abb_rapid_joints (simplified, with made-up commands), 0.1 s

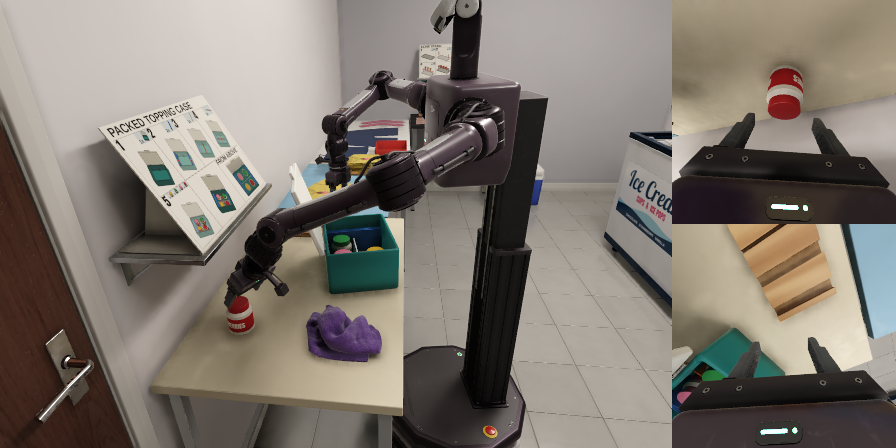R joints 106 64 -124 115 -69 -2 -10, 405 -299 162, 0 0 -100, -52 -85 0, 68. L joints 82 46 -109 69 -30 11 80, 672 250 128, 44 -36 -82, 63 78 -1, 83. Torso joints 821. Base. Camera 397 1132 736, 2 -90 -43, -100 1 -5
T_ROB_R: MoveAbsJ [105.7,64.5,-124.1,114.8,-68.9,-2.2,-10.5], v10, fine, tool0;
T_ROB_R: g_MoveTo 67.6;
T_ROB_L: MoveAbsJ [81.7,45.8,-108.6,69.1,-30.3,10.7,80.4], v10, fine, tool0;
T_ROB_L: g_MoveTo 82.6;
Set_torso [820.7];
Set_base [0.0,0.0,0.0];

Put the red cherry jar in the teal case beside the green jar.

T_ROB_L: MoveAbsJ [81.6,45.8,-108.6,69.3,-30.2,10.5,80.4], v10, fine, tool0;
Set_base [0.1,-0.1,0.0];
